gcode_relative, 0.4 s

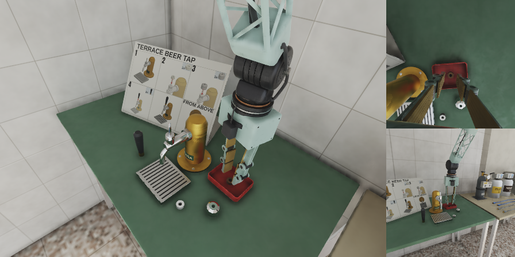R 901 133 60, 0 0 -100, -19 -98 0, 38. Camera 537 -63 558, 53 55 -65, 75 -66 4

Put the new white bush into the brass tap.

G91 G1 X-67.2 Y16.1 Z16.3 A0.0 B-0.2 C-26.4 S38.4
